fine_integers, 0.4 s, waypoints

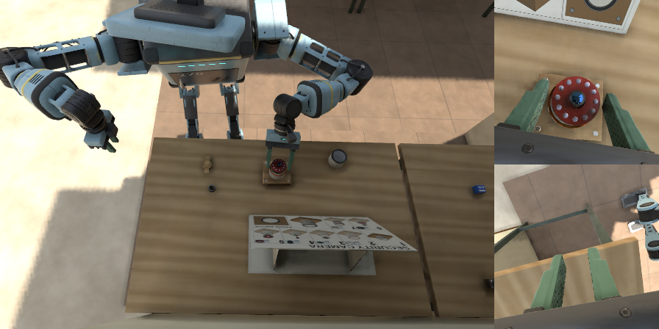R 405 -311 160, 0 1 -100, -98 18 0, 27. L 504 231 90, 63 -14 -76, -22 -98 0, 62. Base. Camera 901 51 1016, -40 7 -91, 12 99 2
40464,-31128,16024,-20059,24115,84,2658,50441,23122,8962,28635,-3223,10501,6228,0,0,0

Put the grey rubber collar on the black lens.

40463,-31128,16018,-20060,24116,86,2658,50812,20557,15484,28580,-3439,10314,5768,24,2,3
